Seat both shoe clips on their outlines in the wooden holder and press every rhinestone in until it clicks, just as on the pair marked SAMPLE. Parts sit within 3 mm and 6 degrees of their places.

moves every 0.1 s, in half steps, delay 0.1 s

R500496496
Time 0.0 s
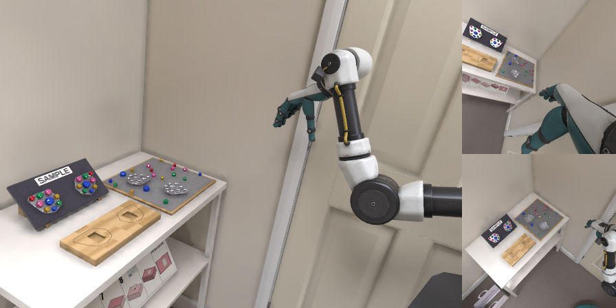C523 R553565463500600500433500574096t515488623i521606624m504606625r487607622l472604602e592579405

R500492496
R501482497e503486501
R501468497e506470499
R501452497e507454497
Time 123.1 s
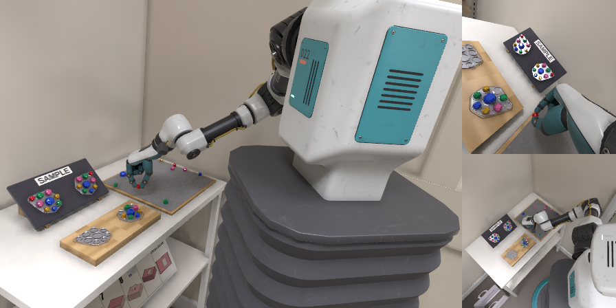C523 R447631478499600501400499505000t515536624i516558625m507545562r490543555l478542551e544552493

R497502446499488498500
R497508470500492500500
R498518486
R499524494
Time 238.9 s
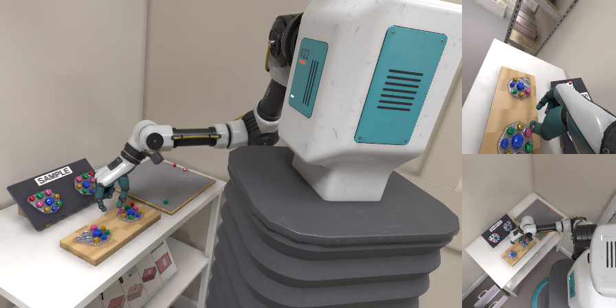C523 R436632448500600500419500442014t515526624i515567625m506544574r490540566l478539560e535570478

R541498591500568500500
R541502591500568500500
R541504591501568502500
R544512596502572499500
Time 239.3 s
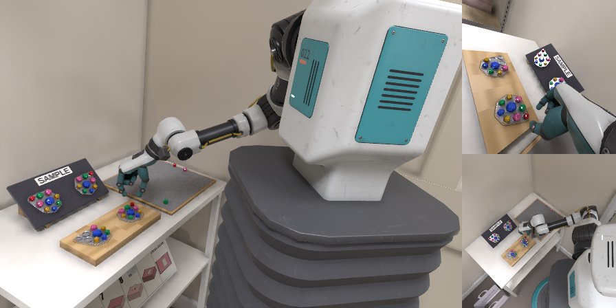C523 R446632470500600499400500492014t515526624i515567625m506544574r490540566l478539560e544557490

R545518603502574499500
R548516610502580499500
R551508617500586500500
R552502619500588500500
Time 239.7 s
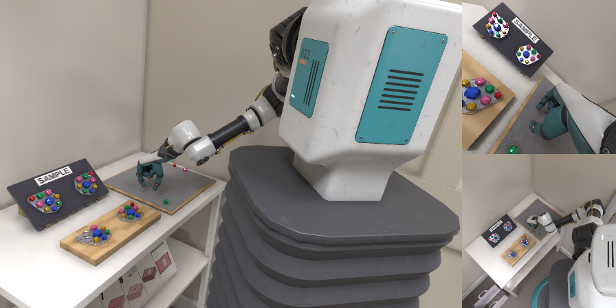C523 R455635491500600500409500541014t515526624i515567625m506544574r490540566l478539560e548549495

R554500623502588499500
R556498622502588499500
R556496622502588499500
R551496613502584499500
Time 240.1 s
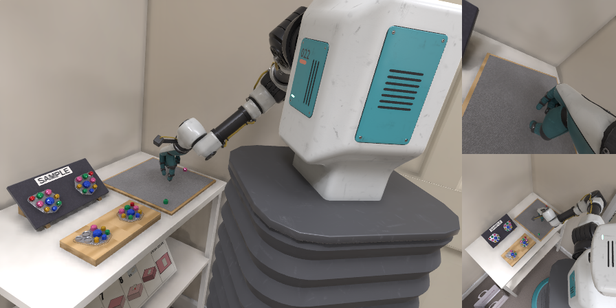C523 R466636515500600499447500585014t515526624i515567625m506544574r490540566l478539560e544539501

R546496602502576499500
R540496583499562498500
R530496561499548498500
R520498539502532499500
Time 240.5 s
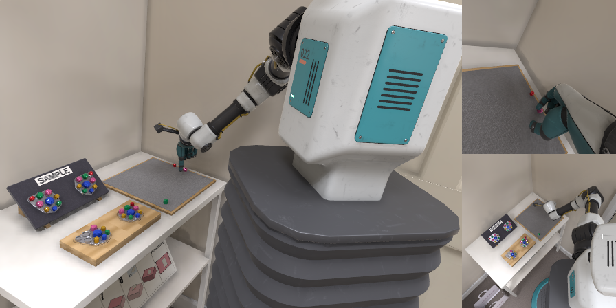C523 R475636536499600500496500600014t515526624i515567625m506544574r490540566l478539560e540536502

R512504521502520499500
R507504510
hold
hold
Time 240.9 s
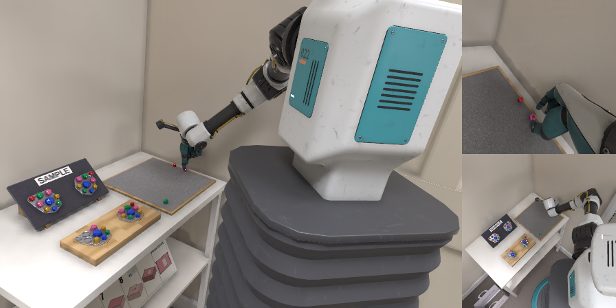C523 R478637542499600500512500599014t515526624i515567625m506544574r490540566l478539560e539540501

hold
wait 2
R498496496
hold
R500494496
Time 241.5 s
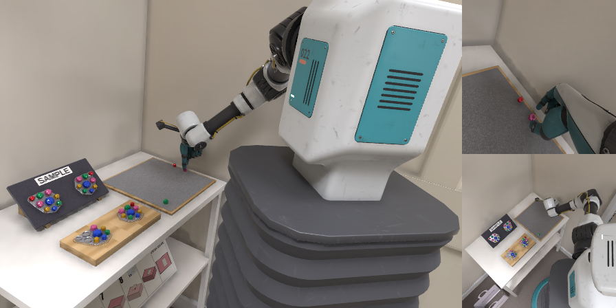C523 R478637542500600500512500599014t515526624i515567625m506544574r490540566l478539560e539540501

hold
hold
hold
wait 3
R499506498
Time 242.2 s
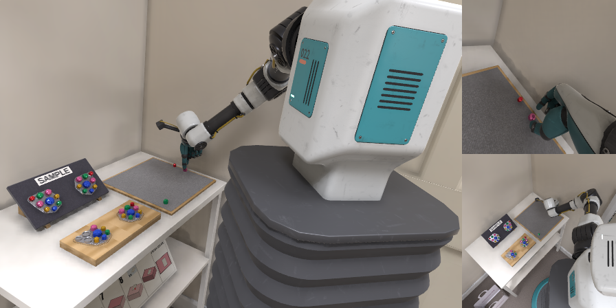C523 R478637542500600500512500599014t515526624i515567625m506544574r490540566l478539560e539540501

R498514496
R500518496500502500500
R500512496
R501506497
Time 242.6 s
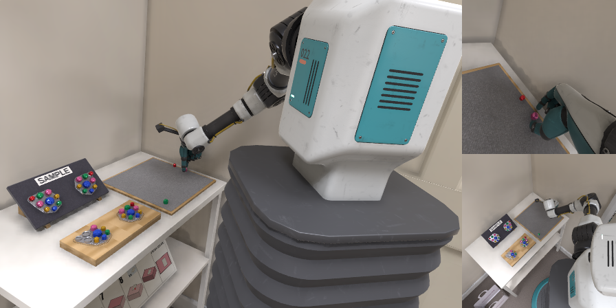C523 R478640542500600500513500599014t515526624i515567625m506544574r490540566l478539560e540545498

hold
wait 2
R501496497t500502500i500499500
Rt500507499i500494499m500500499r500500499l500500499
R501496497t500502500i500499500m500500501r500501500l501500500
